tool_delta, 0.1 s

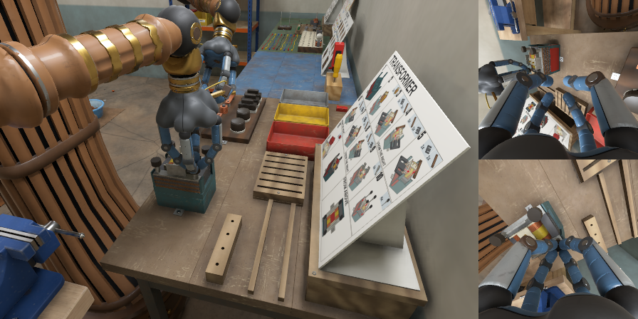R -106 385 534, 0 100 0, 0 0 -100, 11, tips 0 -15 177, 15 0 178, 0 16 178, -16 0 178. L -87 337 818, -17 71 -68, -56 50 66, 35, tips 0 28 179, 27 0 179, 0 -28 179, -28 0 178. Base. Camera 542, 0 58 82, 100 0 0

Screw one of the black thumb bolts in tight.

R500499503500499502489t500502498i494500497m500494496r506500497 L499500500500500500501t500500500i501500500m500500500r500500500 B500500500
